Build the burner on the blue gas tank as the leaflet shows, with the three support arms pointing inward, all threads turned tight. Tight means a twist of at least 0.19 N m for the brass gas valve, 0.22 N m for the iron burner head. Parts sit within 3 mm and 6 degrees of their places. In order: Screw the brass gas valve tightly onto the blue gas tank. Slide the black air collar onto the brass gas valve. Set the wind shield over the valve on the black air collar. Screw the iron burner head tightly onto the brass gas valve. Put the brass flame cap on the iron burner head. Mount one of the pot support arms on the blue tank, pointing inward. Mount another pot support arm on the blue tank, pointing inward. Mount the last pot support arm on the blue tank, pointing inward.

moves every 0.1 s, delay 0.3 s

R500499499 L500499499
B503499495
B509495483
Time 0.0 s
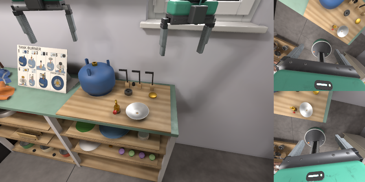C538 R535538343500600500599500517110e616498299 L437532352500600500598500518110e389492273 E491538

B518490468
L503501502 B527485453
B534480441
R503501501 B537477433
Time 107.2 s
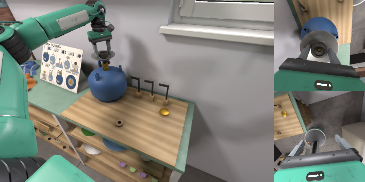C538 R599537298500600500588500453110e635498214 L454572420501600500432500427064e401533344 E529538

L500499498500448500500
L501499498500459500500
L500499498500480500500
L500498499
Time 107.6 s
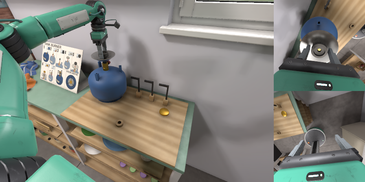C538 R599537298500600500588500453110e635498214 L454572420500600500504500400064e402531344 E529538

hold
L501499498500500500500
L500499498
L500499499501500500460
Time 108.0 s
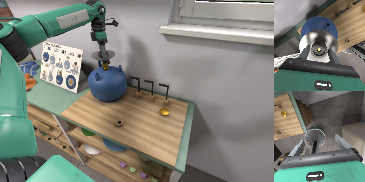C538 R599537298500600500588500453110e635498214 L454572420500600500540500408064e402531344 E529538

L500498499501500500460
L500498498500500500460
L500498498500500500490
L500498498500511500490
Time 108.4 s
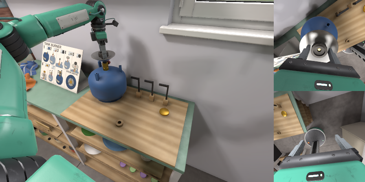C538 R599537298500600500588500453110e635498214 L454572420500600500540500409053e402531344 E529538

L500498498500532500490
L500498498500546500500
L500498498500550500500e503501502
L500498498500551500500
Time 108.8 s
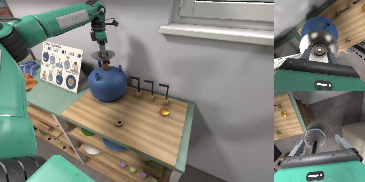C538 R599537298500600500588500453110e635498213 L454572420500600500529500404054e402531344 E529538

L500498498500551500500
L500498498500551500500
L500498498500551500500
L500498498500551500500e503500502
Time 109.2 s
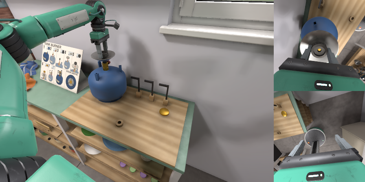C538 R599537298500600500588500453110e635498213 L454572420500600500465500406054e401532344 E529538

L500498498500550500500
L500498498500550500500
L500498498500551500500
L500498498500551500500
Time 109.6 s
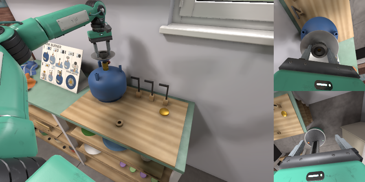C538 R599537298500600500588500453110e635498213 L454572420500600500410500457054e401533344 E529538

L500498498500550500500e503501501
L500498498500551500500
L500498498500551500500
L500498498500551500500
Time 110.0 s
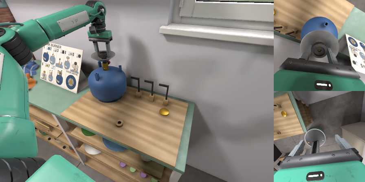C538 R599537298500600500588500453110e635498213 L454572420500600500408500539054e401535345 E529538

L500498498500550500500e502500501
L500498498500550500500
L500498498500551500500
L500498498500551500500
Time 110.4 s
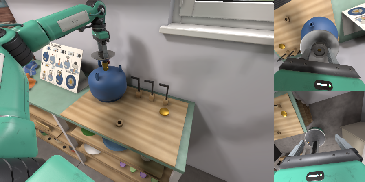C538 R599536298500600500588500453110e635498213 L454572420500600500452500588054e401536345 E529538

L500498498500551500500
L500498498500550500500e502499500
L500498498500550500500
L500498498500545500500
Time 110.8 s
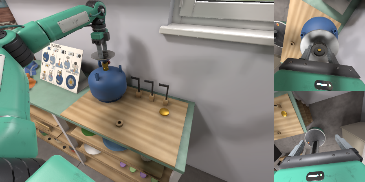C538 R599537298500600500588500453110e635498213 L454572420500600500525500597054e401537345 E529538

L500498498500534500500
L500498498500521500500
L500498498500510500500
L500498497500504500500
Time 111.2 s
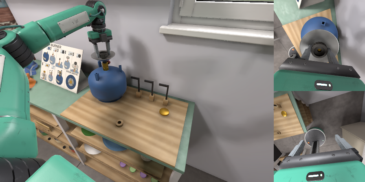C538 R599537298500600500588500453110e635498213 L454572420500600500582500557054e401537345 E529538

hold
hold
L500499498500506500500
L500499498500509500500
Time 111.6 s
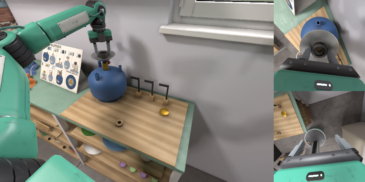C538 R599537298500600500588500453110e635498213 L454572420500600500591500542053e401538345 E529538

L500499498500507500500
L501499497
hold
hold
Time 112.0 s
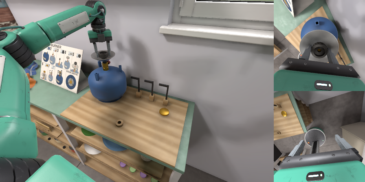C538 R599537298500600500588500453110e635498213 L454572420500600500594500535054e401538346 E529538

L500499497500505500500
L500499498500508500500
L500499498500507500500
hold
hold
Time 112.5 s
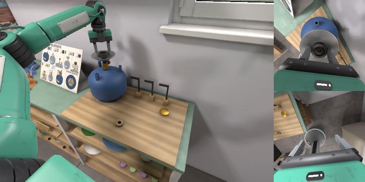C538 R599537298500600500588500453110e635498213 L454572420500600500594500533054e401538346 E529538

L500499498500505500500
L500499498500508500500
L500498498500507500500
hold
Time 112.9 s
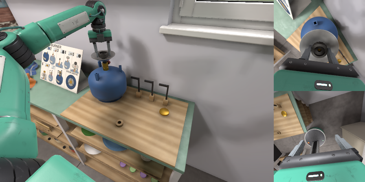C538 R599537298500600500588500453110e635498214 L454572420500600500596500528054e401538346 E529538

hold
hold
hold
hold
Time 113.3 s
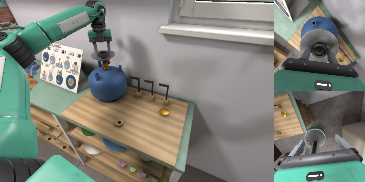C538 R599537298500600500588500453110e635498214 L454572420500600500598500521053e401538346 E529538

hold
hold
L500498498500505500500
L500498498500508500500
L500498498500506500500
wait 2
L500498499500505500500
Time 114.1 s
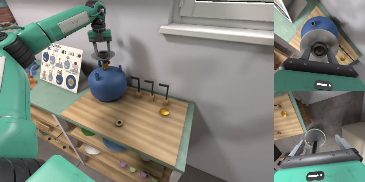C538 R599537298500600500588500453110e635498213 L454572420500600500599500515054e401538346 E529538

L500498499500508500500
hold
L500498498
L500498498501501500500
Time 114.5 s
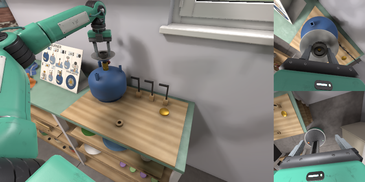C538 R599537298500600500588500453110e635498213 L454572420500600500599500510053e401538346 E529538

hold
hold
L500498498500508500500
L500498498500514500500
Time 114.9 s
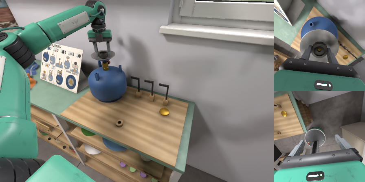C538 R599537298500600500588500453110e635498213 L454572420500600500600500507053e401538346 E529538

L500498498500511500500
hold
hold
L500498498500503500512
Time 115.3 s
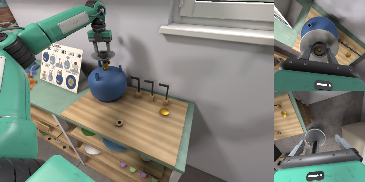C538 R599537298500600500588500453110e635498213 L454572420500600500600500496052e401539346 E529538

hold
hold
hold
hold
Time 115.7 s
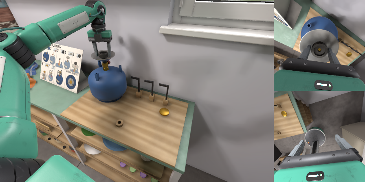C538 R599537298500600500588500453110e635498214 L454572420500600500600500494064e401539346 E529538

hold
hold
L500485499e506491501
L503473497
L515470488500498500500
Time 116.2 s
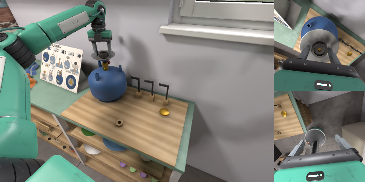C538 R599537298500600500588500453110e635498214 L454572420500600500600500492064e401539346 E529538

L527477480500495500503
L538488473500494500500
L544499469500493500500
L546509469500493500500e511497504
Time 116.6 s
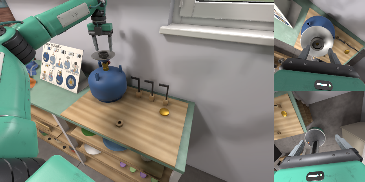C538 R599537298500600500588500453110e636498214 L458563417500600500600500495064e403535346 E529538

L545515470500493500500e513497505
L544519471500493500500
L544523472500493499504
L543526474499494499500
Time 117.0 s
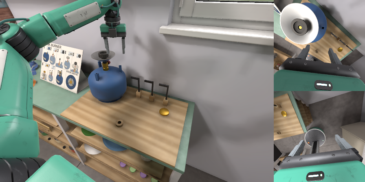C538 R599537298500600500588500453110e635498214 L477564405500600501600500505067e407533347 E529538

L542529475499494500506
L541532476500493500500e524504510
L539533478500493499500e524504509
L538534479500493499500
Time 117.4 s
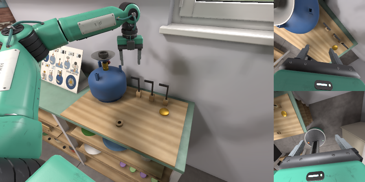C538 R599537298500600500588500453110e635498214 L495574394500600500599500515073e413533350 E529538

L537536481500493500503
L536539483500494500500
L535540484500494499500
L534540485500493499500e531513508
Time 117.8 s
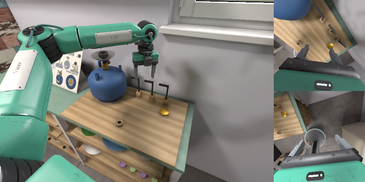C538 R599537298500600500588500453110e635498214 L512589385500600500597500525076e423535354 E529538

L533542486500493499503
L532543488500493500500
L530541490500494500500
L523533493501495500500
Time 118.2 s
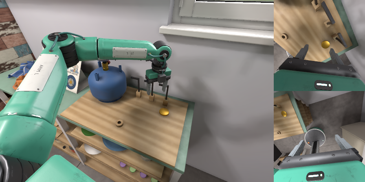C538 R599537298500600500588500453110e635498214 L528607379500600500594500535079e436541358 E529538

L515522495501497499500
L507510497500499499500
hold
hold
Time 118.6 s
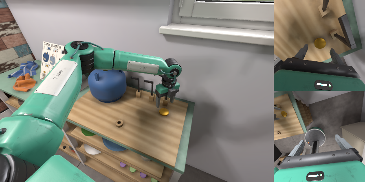C538 R599537298500600500588500453110e635498213 L540624376500600500590500543079e450550360 E529538

hold
L499499499
hold
L499500500
L498500500
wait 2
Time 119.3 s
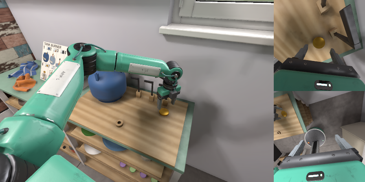C538 R599537298500600500588500453110e635498214 L541625375500600500590500543079e451550361 E529538

hold
L498515500500499500500
L497530500e504513501
L497533500
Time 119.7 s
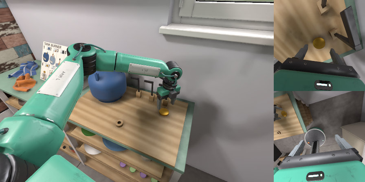C538 R599537298500600500588500453110e635498214 L540625376500600500590500543079e450551361 E529538

L498526500
L499515499
hold
hold
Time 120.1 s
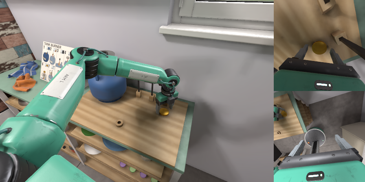C538 R599537298500600500588500453110e635498214 L539637376500600500590500544079e451554361 E529538

L500499499500500500460
L499499499500500500460
L499499499500500500460
L499499499500500500490
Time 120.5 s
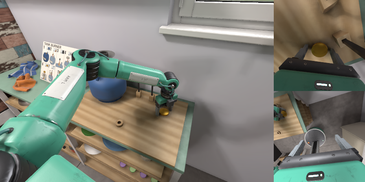C538 R599537298500600500588500453110e635498214 L539639376500600500590500544078e452557361 E529538

L500499499500500500490
L500499499500500500490
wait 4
L499485500
L498470500
L494456502
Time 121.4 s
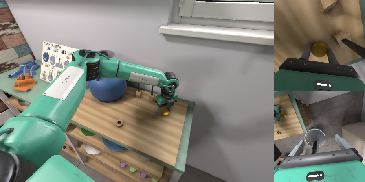C538 R599537298500600500588500453110e635498214 L540639376500600500590500544054e452557361 E529538

L490450504
L485449507
L481451510e483477496
L477454513
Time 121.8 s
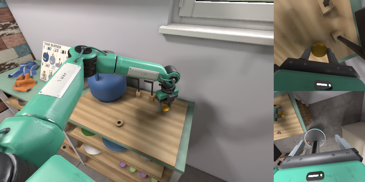C538 R599537298500600500588500453110e635498213 L539629376500600500590500544054e449552361 E529538

L474456515
L472458516
L470460518
L468463519
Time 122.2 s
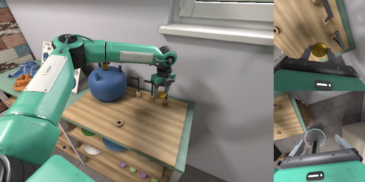C538 R599537298500600500588500453110e635498214 L531608381500600500590500544054e441542359 E529538

L466463521
L465465522e482489493
L464468523e483490493
L464470524501500500500e485493494
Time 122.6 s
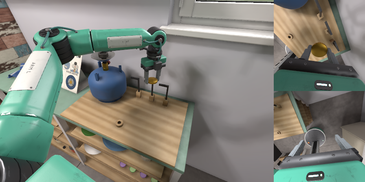C538 R599537298500600500588500453110e635498214 L517589389500600500590500544054e428536356 E529538

L464471525e488495495
L463473526e490495495
L462475527e492496496
L462478528e494497497
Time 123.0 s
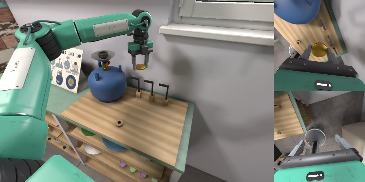C538 R599537298500600500588500453110e635498214 L501575400501600500590499544054e421532352 E529538

L461480529e497497498
L460482530e500497499
L460485530e502499500
L460490529e505499502
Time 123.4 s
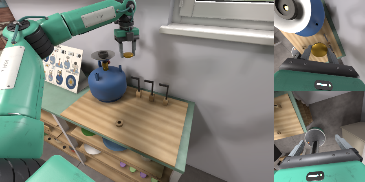C538 R599537298500600500588500453110e635498214 L487567410501600500590499543054e417531351 E529538

L461494529
L468498524
L477502517
L488502508
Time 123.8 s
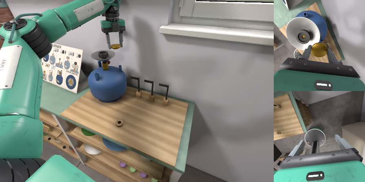C538 R599537298500600500588500453110e635498213 L467560425501600500590499544054e417530351 E529538

hold
hold
hold
hold
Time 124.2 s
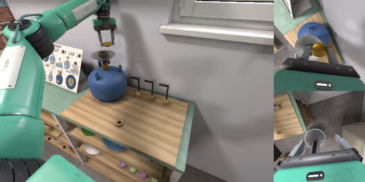C538 R599537298500600500588500453110e635498213 L459561432501600500590500544054e418531351 E529538

hold
L501498498
L502498498
hold
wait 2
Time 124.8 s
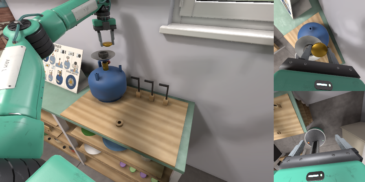C538 R599537298500600500588500453110e635498213 L459561432500600500590500544054e418531351 E529538

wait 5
L495502487
L490505477
L487505474
L490504478
